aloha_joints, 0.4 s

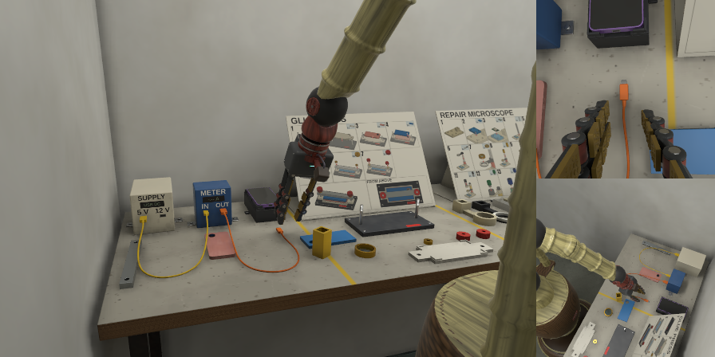R joints -19 1 32 111 1 13 22, 541 175 907, 35 12 -93, -6 -99 -15, 36. Torso joints 164. Camera -235 524 1235, 90 -34 -28, -35 -94 0
[-0.327, 0.025, 0.563, 1.946, 0.018, 0.227, 0.393, 0.27, 0.164]

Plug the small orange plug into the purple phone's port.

[-0.326, 0.175, 0.498, 1.793, 0.011, 0.472, 0.400, 0.18, 0.164]
